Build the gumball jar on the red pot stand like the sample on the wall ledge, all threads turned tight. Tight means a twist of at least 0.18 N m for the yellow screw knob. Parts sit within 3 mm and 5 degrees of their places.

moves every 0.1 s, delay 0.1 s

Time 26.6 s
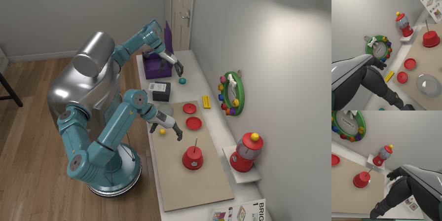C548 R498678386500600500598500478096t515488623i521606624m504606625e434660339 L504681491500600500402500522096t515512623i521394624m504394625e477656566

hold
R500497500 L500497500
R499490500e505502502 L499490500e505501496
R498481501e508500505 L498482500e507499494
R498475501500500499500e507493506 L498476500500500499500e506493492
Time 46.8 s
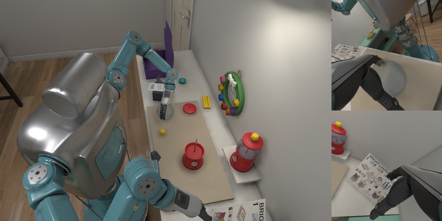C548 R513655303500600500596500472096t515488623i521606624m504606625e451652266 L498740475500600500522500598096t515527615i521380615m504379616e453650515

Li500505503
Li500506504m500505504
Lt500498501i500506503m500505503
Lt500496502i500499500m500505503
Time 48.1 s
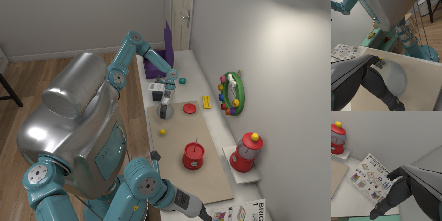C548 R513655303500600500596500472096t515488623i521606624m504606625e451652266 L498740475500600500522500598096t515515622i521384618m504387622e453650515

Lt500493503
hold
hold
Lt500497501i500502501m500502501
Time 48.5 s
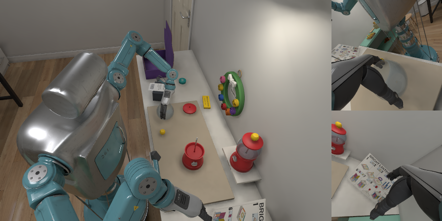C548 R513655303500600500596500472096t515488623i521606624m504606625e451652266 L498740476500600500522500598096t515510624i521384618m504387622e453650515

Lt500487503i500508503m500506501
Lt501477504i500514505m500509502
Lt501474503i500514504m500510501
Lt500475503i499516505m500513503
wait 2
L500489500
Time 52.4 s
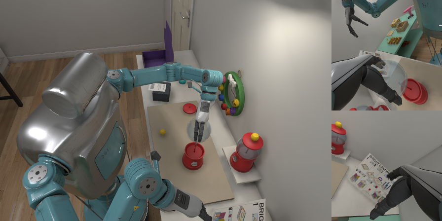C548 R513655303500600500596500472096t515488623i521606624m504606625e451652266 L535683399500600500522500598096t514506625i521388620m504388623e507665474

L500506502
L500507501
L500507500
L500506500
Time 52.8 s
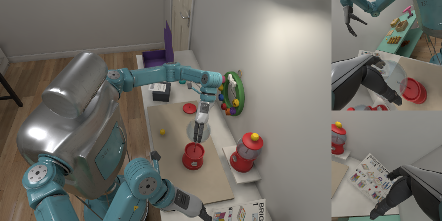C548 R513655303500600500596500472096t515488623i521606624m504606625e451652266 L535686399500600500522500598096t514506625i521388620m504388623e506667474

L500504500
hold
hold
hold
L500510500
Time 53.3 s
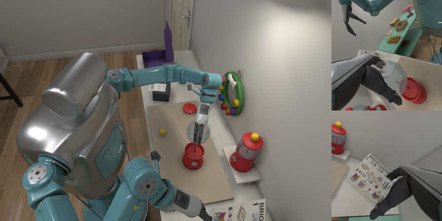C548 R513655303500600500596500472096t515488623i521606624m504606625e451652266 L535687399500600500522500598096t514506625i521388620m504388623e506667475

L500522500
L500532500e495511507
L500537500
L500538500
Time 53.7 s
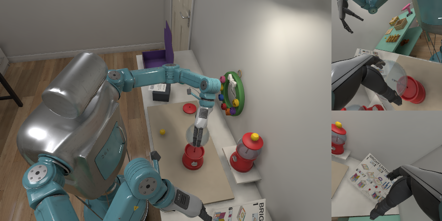C548 R513656303500600500596500472096t515488623i521606624m504606625e451652266 L535698399500600500522500598096t514506625i521388620m504388623e504672477

L500537500
L500532500t501476503m501513502
L500525500
L500517500
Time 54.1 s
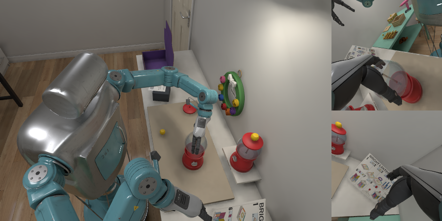C548 R513655303500600500596500472096t515488623i521606624m504606625e451652266 L535712399500600500522500598096t515505625i521388620m504388623e502678478

L499511500
L500505500
hold
L500500500
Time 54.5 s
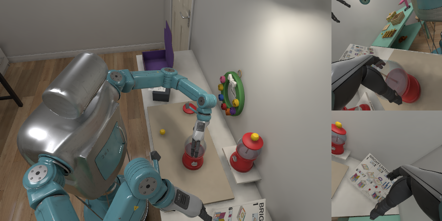C548 R513655303500600500596500472096t515488623i521606624m504606625e451652266 L535717399500600500522500598096t515505625i521388620m504388623e501679478

hold
Lt500483503i499512504m501510502
L500500500t500494502i500504502m500503501
L500501500t500501500i500499500m500499500
Li500499499m500499499
L500498500t500499500i500499498m500499498
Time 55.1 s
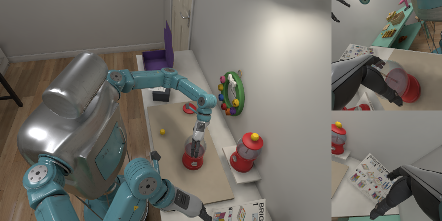C548 R513655303500600500596500472096t515488623i521606624m504606625e451652266 L535717399500600500522500598096t515509624i521386619m504387623e501679478

L500487500t500499500i500498498m500498498
L500474500t500505498i500494496m500495496
L500461502t500515493i500488491m500490492
L500453507t499521490i500487491m500489492e504478502
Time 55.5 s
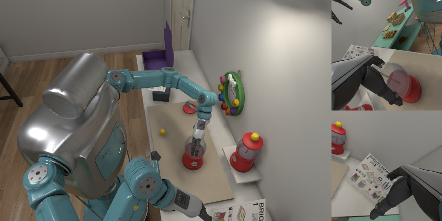C548 R513655303500600500596500472096t515488623i521606624m504606625e451652266 L535710399500600500522500598096t515510623i521382616m504383619e503676477

L500455520t500517491i500491494m500494496
L501465534t499510494i500497498m500499500
L501480546t498503497i500502501
L502491552t500501499i500504503
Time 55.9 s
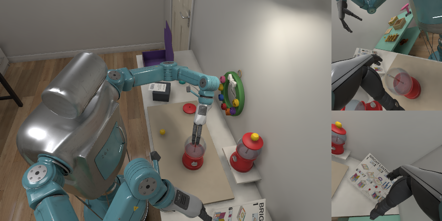C548 R513656302500600500596500472096t515488623i521606624m504606625e451652266 L535693409500600500522500598096t515529614i522372609m504376614e500668485

L502498555t501501499i500504504
L501501555i500504503
L501506554i500502502
L502512552
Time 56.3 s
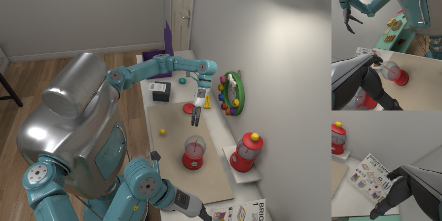C548 R513655303500600500596500472096t515488623i521606624m504606625e451652266 L536692433500600500522500598096t515530613i521377613m504376614e490667497

L502520549
L501526546
L501533543
L501537540
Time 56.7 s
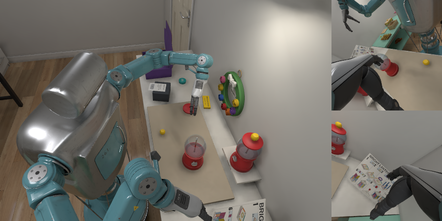C548 R513655303500600500596500472096t515488623i521606624m504606625e451652266 L536701453500600499522500598096t515530613i521377613m504376614e481666504

L501539538
L501539538
L501539537
L501539537e498503501
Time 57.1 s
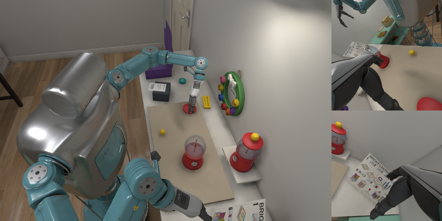C548 R513655303500600500596500472096t515488623i521606624m504606625e451652266 L536717469500600499522501598096t515530613i521377613m504376614e477667506

L501539538
L502536537
L501531530
L500523522
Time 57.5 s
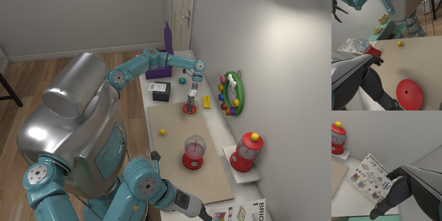C548 R513655303500600500596500472096t515488623i521606624m504606625e451652266 L537733485500600499522501598096t515530613i521377613m504376614e478671505

L500513512
hold
hold
hold
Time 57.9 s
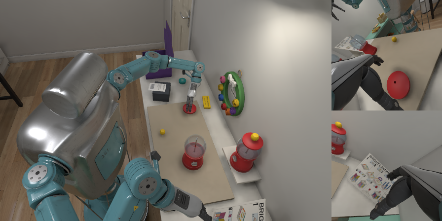C548 R513655303500600500596500472096t515488623i521606624m504606625e451652266 L536738489500600500522500598096t515530613i521377613m504376614e479672504

hold
hold
hold
L500510500t500495503i500507505m500506504
L500520499t500489506i500513508m500512508
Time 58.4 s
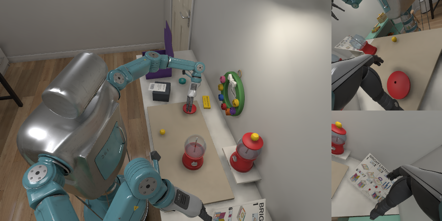C548 R513655303500600500596500472096t515488623i521606624m504606625e451652266 L537739489500600500522500598096t516529613i521378614m504377615e479673503

L500524499t500489507i500514509m500513508
L500522499t500492505i500512507m500512507
L500518499t500496503i500505503m500505503
L499513500t500497501i500504502m500504502
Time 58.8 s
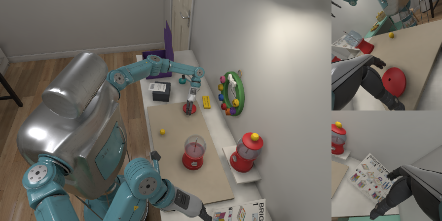C548 R513655303500600500596500472096t515488623i521606624m504606625e451652266 L537749489500600500522500598096t515518620i521392623m504392624e481678501

L500507500t500495503
Lt500494502i500502501m500501500
L500500500t500490503i500505501m500502500
Lt500498501i499500500m500499500
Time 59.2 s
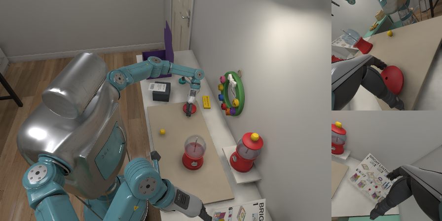C548 R513655303500600500596500472096t515488623i521606624m504606625e451652266 L537750489500600500522500598096t515511623i521397625m504393625e481679500

Li500503500m500502500
Lt500497501i500506500m500503501
Lt500493501
Lt500497501i500505500m500506500
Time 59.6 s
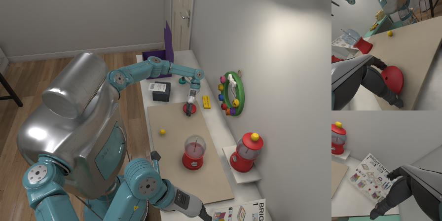C548 R513655303500600500596500472096t515488623i521606624m504606625e451652266 L536750489500600500522500598093t515508624i521403625m504396625e481678500

Lt500495500i500505500m500505500
Lt500495500i500506500m500505500
Lt500496500i500506500m500505500
Lt500502500i500500501m500505500
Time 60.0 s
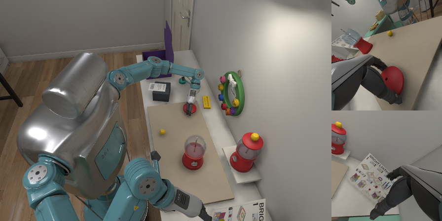C548 R513655303500600500596500472096t515488623i521606624m504606625e451652266 L536750489500600500522500598085t515505624i521407625m504402625e481678500

Li500499500m500505500
Lm500505500
Li500499500m500505500
Lm500505500
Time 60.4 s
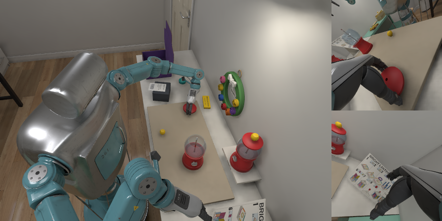C548 R513655303500600500596500472096t515488623i521606624m504606625e451652266 L536750489500600500522500598085t515507624i521405625m504408625e481678500

Lt500498500i500502500m499500500
Lt500491502i500507501m500501500
Lt500485503i500510501m500503500
Lt500483503i500511501m500506500
Lt500484502
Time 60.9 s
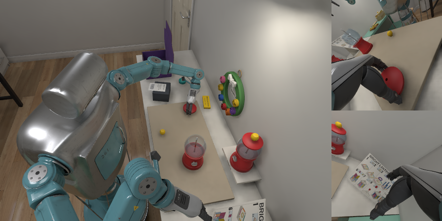C548 R513655303500600500596500472096t515488623i521606624m504606625e451652266 L536750489500600500522500598080t515504625i521408626m504408625e481678500

Li499510500
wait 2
L500488500
L500474498
L500461489
L499456478
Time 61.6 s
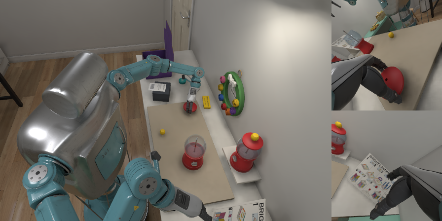C548 R513655303500600500596500472096t515488623i521606624m504606625e451652266 L536743488500600500522500598080t515504625i521408626m504409625e479674503

L499457468
L499462460
L499465456
L499466455e504492499
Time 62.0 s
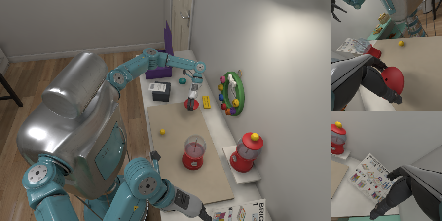C548 R513655303500600500596500472096t515488623i521606624m504606625e451652266 L536726474500600501522499598080t515504625i521408626m504409625e477668506

L499466456
L498466456
L498466456
L499465456
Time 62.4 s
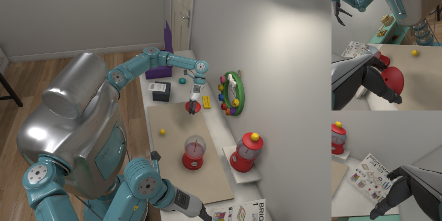C548 R513655303500600500596500472096t515488623i521606624m504606625e451652266 L536711455500600501522499598080t515504625i521408626m504409625e481667504

L499465455
L499466455t499486502m501506500
L498469454
L499473452e525498476
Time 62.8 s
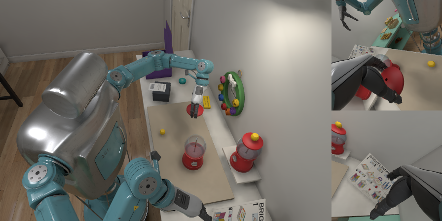C548 R513655303500600500596500472096t515488623i521606624m504606625e451652266 L535697436500600501522499598080t515504625i521409626m504409625e490668496

L498482449e525499473
L498491446e524501471
L498501445e523504468
L499507447e520506468
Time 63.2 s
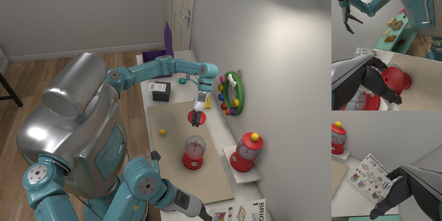C548 R513656303500600500596500472096t515488623i521606624m504606625e451652266 L535691411500600501522499598081t514504625i521409626m504409626e501668484

L499509456e515506473
L499507468
L500504483
L500501494
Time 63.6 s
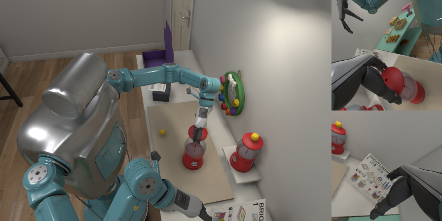C548 R513656302500600500596500472096t515488623i521606624m504606625e451652266 L535694397500600500522500598081t514504625i521409626m504409626e506670474

hold
hold
hold
Lt501485502
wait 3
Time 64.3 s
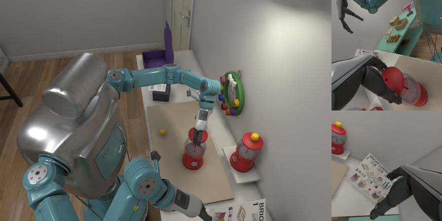C548 R513655303500600500596500472096t515488623i521606624m504606625e451652266 L535694397500600500522500598080t515504625i521409626m504409626e506670474

L499502500
L498504500
L498507500
L499508500
L500508500
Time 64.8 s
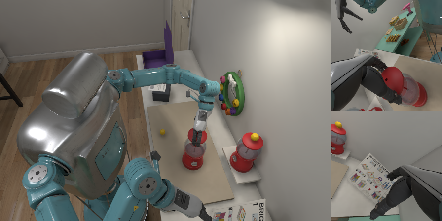C548 R513655303500600500596500472096t515488623i521606624m504606625e451652266 L534696397500600500522500598080t515504625i521409626m504409626e505671475

L500507500
hold
hold
hold
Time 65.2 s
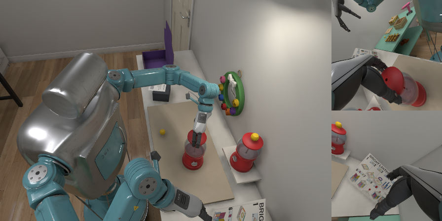C548 R513655303500600500596500472096t515488623i521606624m504606625e451652266 L534698397500600500522500598080t515504625i521409626m504409626e505672475

L500508499
L500515499
L500516500
L500512501
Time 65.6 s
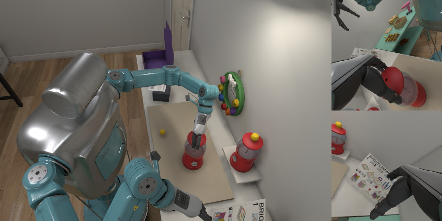C548 R513655303500600500596500472096t515488623i521606624m504606625e451652266 L534702396500600500522500598080t515504625i521409626m504409626e504674476

L500507500
hold
hold
hold
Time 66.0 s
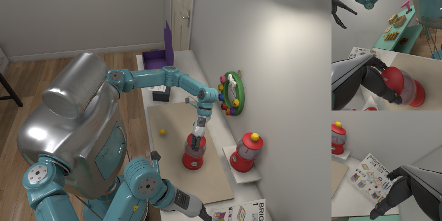C548 R513655303500600500596500472096t515488623i521606624m504606625e451652266 L534705396500600500522500598080t515504625i521409626m504409626e504675476

R502509508504500499500e496500497 L500500500t501493501i499505500m500503500
R505519517509500498500e492502494 L500501500t501500500i500501500m500501500
R507529525514500498500e492509494 Lt500501500i500499500m500499500
R508536532517501498500e497522497 L500498500t499501500i500498500m500498500
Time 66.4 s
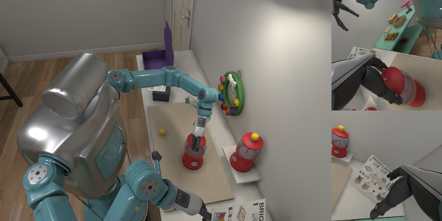C548 R515662309502599511596502472096t515488623i521606624m504606625e449653264 L534705396500600500522500598083t516507625i521408625m504408626e504675476

R509540535518501497500e499530499 L500488500t499501500i500497500m500497500
R510541536519500496500e500535502 L497478501t500501500i500497500m500497500
R510541536519500496500e499540504 L486475506t500506498i500490500m500489500
R509541536519500497500 L473481513t500504499
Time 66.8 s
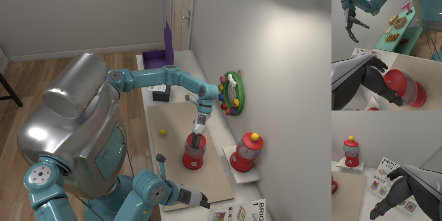C548 R519680325506593537596505473096t515488623i521606624m504606625e449668265 L532698397500600500522500598090t515508624i521402626m504403626e504672477

R509541536519501497500 L464497518
R510541537519501497500 L459513520t500499500
R510542536519501497500 L457521520i500499500e473500536
R510542536519500496500 L457523521
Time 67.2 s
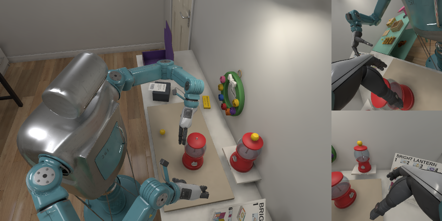C548 R523696342509579561596509473096t515488623i521606624m504606625e447685269 L515701405501600500522500598096t515510624i521396625m504396626e495672490

R509542536519500496500 L458524522t500501500
R509542537518501497500 L460525524t500501500
R510542536518501497500 L467528527
R510542536519501496500 L475531531
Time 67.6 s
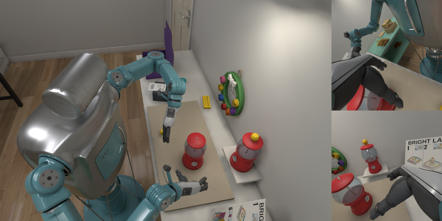C548 R527713358513559580596512476096t515488623i521606624m504606625e444702279 L499711415501600500522500598096t515511623i521396625m504396626e480669504

R510543537519501496500 L485534535
R509541536518501497500 L492535537
R508535530515501498500 L497536538
R506526522511501498500e500511520 L500534537
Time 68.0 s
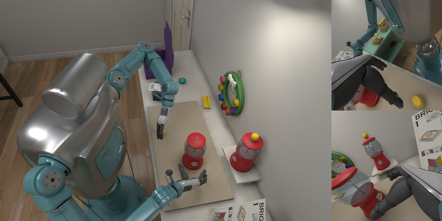C548 R530729373516536592597514478096t515488623i521606624m504606625e441715292 L494726430500600500522500598096t515511624i521396625m504396626e466660512

R504514512e501504510 L500528531
R502504504502500499500 L500521523
R500501500 L500512512
R500500499 L501504504
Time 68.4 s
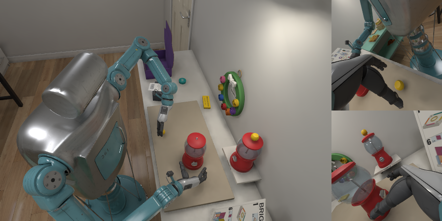C548 R531733377516531594597514479096t515488623i521606624m504606625e441716294 L494735440500600500522500598096t515511624i521396625m504396626e463656513

hold
hold
hold
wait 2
R502503511 L500510500t500495501i500505501m500505500
